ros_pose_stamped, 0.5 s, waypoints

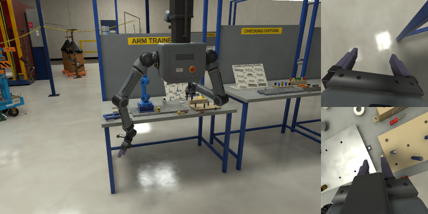R 390 -240 871, 42 -6 -91, -24 -97 -4, 37. L 133 465 519, -8 46 -88, 87 -40 -28, 94. Base. Camera -1514 554 1456, 92 -24 -31, -26 -97 -2
right_pose: {position: {x: 0.3904, y: -0.2396, z: 0.8713}, orientation: {x: 0.969, y: -0.122, z: 0.217, w: 0.004}}
right_gripper: {position: 0.0366}
left_pose: {position: {x: 0.1327, y: 0.4649, z: 0.5186}, orientation: {x: -0.831, y: -0.501, z: -0.088, w: 0.224}}
left_gripper: {position: 0.0940}
base: {forward: 0.0000, left: 0.0000, turn_left: 0.000}

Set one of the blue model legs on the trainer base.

right_pose: {position: {x: 0.3799, y: -0.3060, z: 0.8506}, orientation: {x: 0.976, y: -0.129, z: 0.171, w: 0.022}}
left_pose: {position: {x: 0.1333, y: 0.4650, z: 0.5190}, orientation: {x: -0.831, y: -0.501, z: -0.089, w: 0.224}}
base: {forward: 0.0001, left: 0.0001, turn_left: 0.000}
